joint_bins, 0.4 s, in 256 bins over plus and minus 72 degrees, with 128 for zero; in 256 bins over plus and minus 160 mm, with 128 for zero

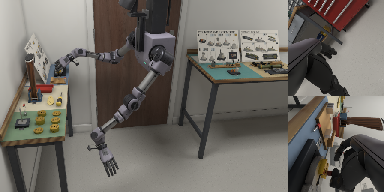R joints 15 44 95 71 -45 -88, 631 -464 830, 79 -23 -57, 37 92 13, 7, tips 14 31 108, 22 63 110, 5 43 74, -11 40 66, -27 38 59. L joints 32 3 25 127 76 -77, 450 370 451, -22 27 -94, -7 -96 -26, 96, tips 15 12 123, 26 -105 124, 5 -106 125, -16 -106 122, -40 -102 103. Torso joints 295. Base. Camera 801 1539 1655, -39 -79 -47, -91 41 6

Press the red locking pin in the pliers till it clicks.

129 130 129 129 127 130 31 129 128 128 128 128 128 128 128 128 128 128 128 128 128 128 129 128 127 128 128 129 255 128 128 128 128 128 128 128 128 128 128 128 128 128 128 128 128 128 128 128
